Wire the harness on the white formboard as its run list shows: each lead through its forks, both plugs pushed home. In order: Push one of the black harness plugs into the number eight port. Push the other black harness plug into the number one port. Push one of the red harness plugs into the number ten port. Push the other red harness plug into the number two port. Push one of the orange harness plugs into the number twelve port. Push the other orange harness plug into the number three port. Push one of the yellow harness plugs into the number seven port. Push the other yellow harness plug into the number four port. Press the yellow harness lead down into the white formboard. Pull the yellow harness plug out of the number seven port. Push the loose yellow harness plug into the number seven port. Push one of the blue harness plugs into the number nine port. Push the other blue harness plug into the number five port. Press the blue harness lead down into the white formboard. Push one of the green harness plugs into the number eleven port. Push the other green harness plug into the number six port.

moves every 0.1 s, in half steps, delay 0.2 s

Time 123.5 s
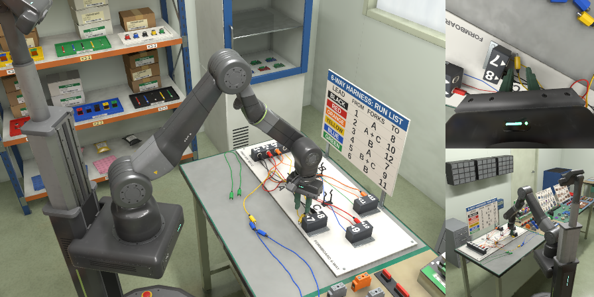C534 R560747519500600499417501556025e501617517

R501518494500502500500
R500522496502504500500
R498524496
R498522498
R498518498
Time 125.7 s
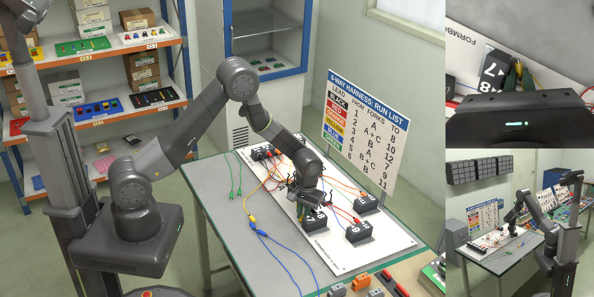C534 R561757518500600500419500559014e506623518

hold
hold
hold
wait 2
R494496501500486500500
R493488507500470500500
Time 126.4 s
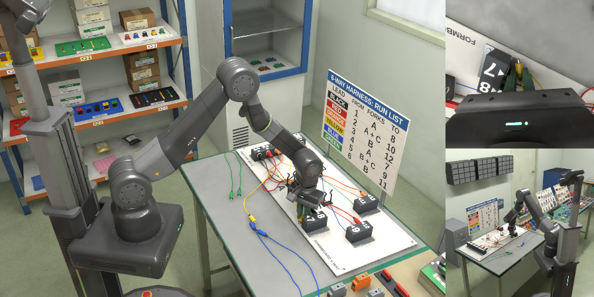C534 R561757518500600500419500559013e506623518

R493480509498452500500
R493478509494438497500
R493484507492432497500
R493490505490432499500
R494492501490432501500
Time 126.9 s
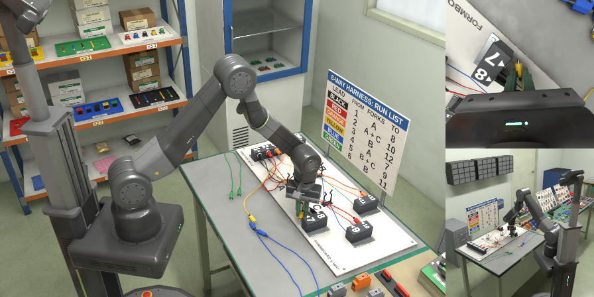C534 R559754520501600497403502522013e503620520

R494492501490434501500
R496494500492446501500
R496494500494462501500
R498496500496480500500
hold
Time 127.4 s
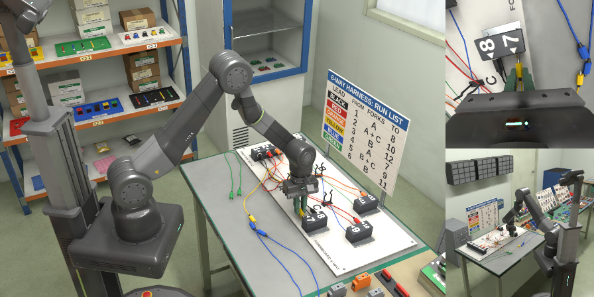C534 R558752521504599490406500466013e501619523

R498498498500500500500
hold
hold
hold
R499500494
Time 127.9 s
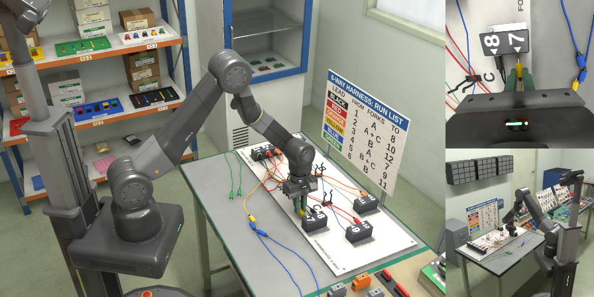C534 R558752521504599489408500461013e501619523

R501500488
R502498484
R504498482
R506498481
R505500478
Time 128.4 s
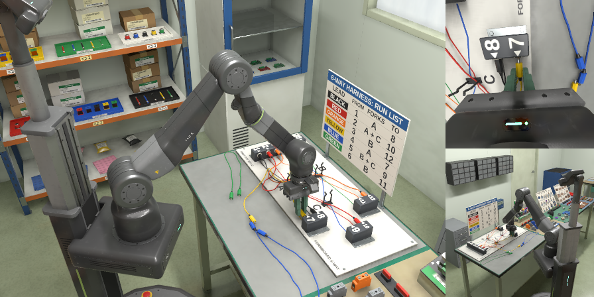C534 R559752519504599489408500461013e502619521

R507500479500500500500
R507500479
hold
R504500486
hold
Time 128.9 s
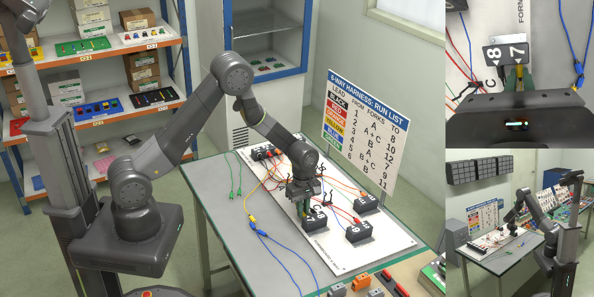C534 R560752516504599490408500461013e502620519

hold
R499500494
R496500502
hold
R496500500
hold
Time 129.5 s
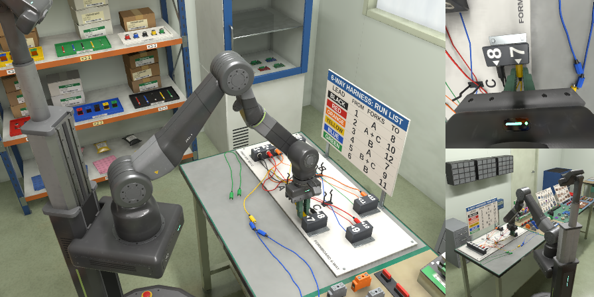C534 R560752516505599490408500461013e502619520

hold
R496500498500500500513
hold
hold
hold
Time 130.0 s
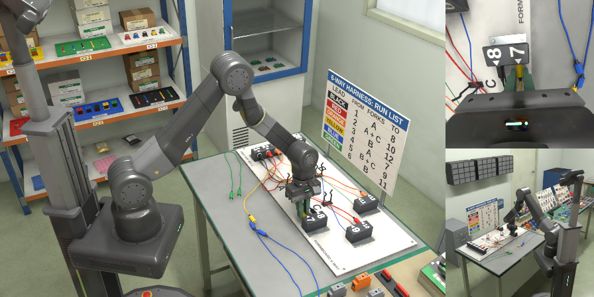C534 R560752516505599489408500461013e502619520

hold
hold
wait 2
R498482500504500502500
R498464502508500503500
R492444503512500503500
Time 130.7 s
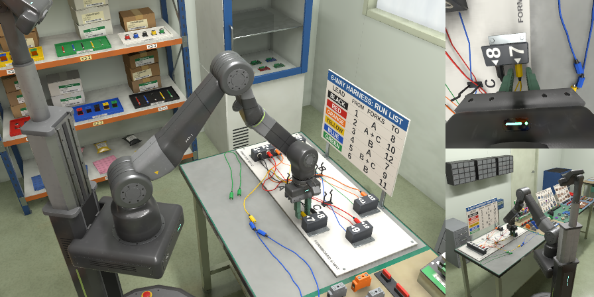C534 R560752517504599490408500461026e502619520

R479432506513500506503
R455442507511500505500
R427464507508500503504
R402488508
R390502507502502502506
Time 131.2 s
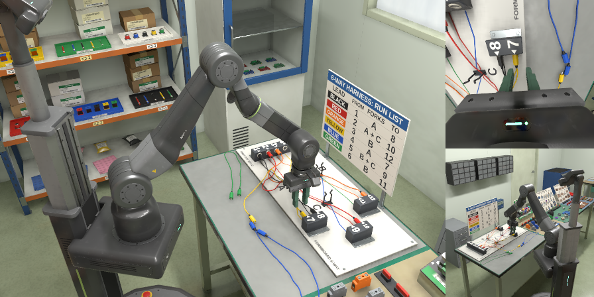C534 R553738518500600499408500461026e491608515

R388512507
R396520507500500500500
R413534505
R433544504
R455540503
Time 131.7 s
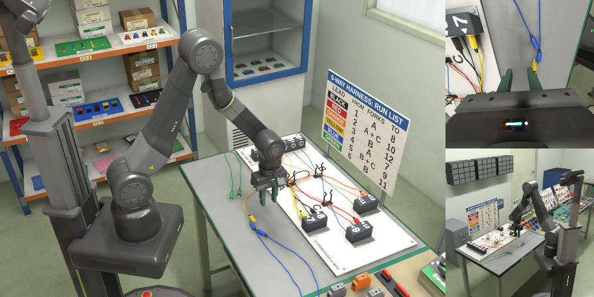C534 R526741520500600500408500461032e481601518

R473528503
R486514500
hold
hold
R498498498
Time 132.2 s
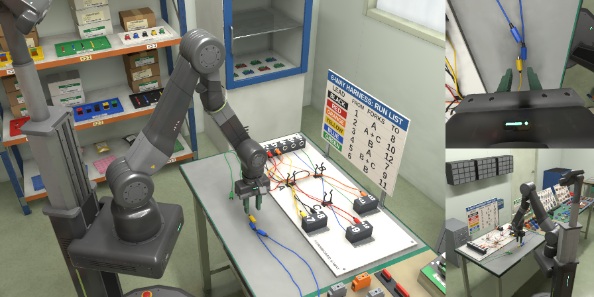C534 R517749521500600500408500461032e483604522

R498500500
R498510504500498500500
R495524509500496500500
R495538511500496500500
R495544509
R497538506500498500500
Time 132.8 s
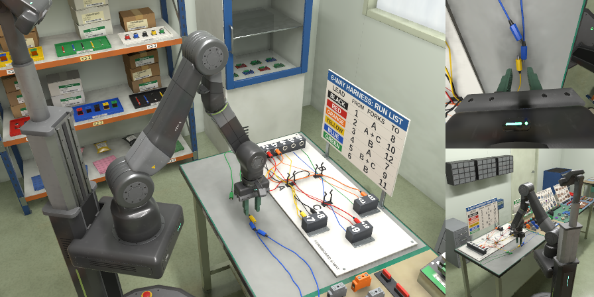C534 R516754523500600500409500460032e486607525

R498528502
R498514498
hold
hold
R498498500500500500468
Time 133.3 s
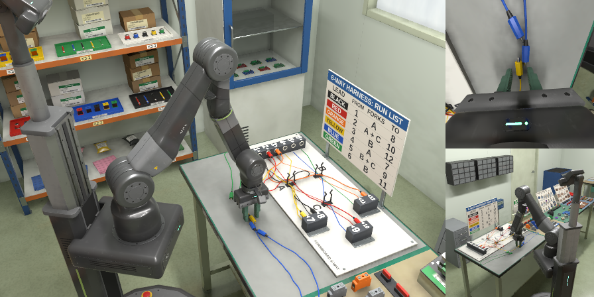C534 R516760524500600500409500459032e491612528

hold
hold
hold
hold
hold
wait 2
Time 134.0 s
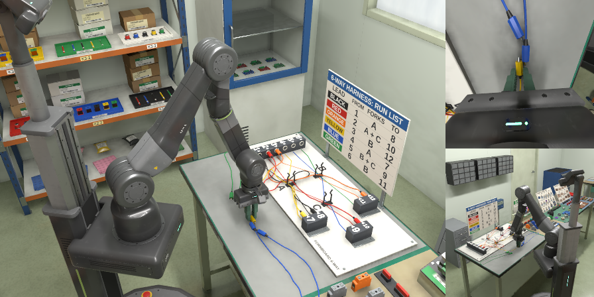C534 R516760524499600500409499459013e491612529

R496484503500504500500
R492468515500508498500
R485458537500524498500
R477458560500544500500
R470466579500564502500
